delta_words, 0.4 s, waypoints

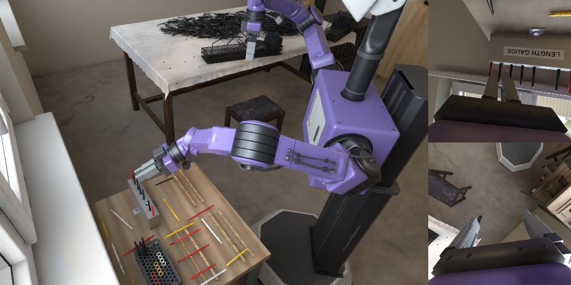R 161 453 1064, 0 100 0, -16 0 -99, 94. L -205 693 630, -83 46 -31, 33 -4 -94, 13. Camera 789, 3 65 76, 100 -4 0

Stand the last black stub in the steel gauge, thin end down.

R right 1 L right 26 up 4 away 15 tipnear 28 cw 19 tipright 20 open 9
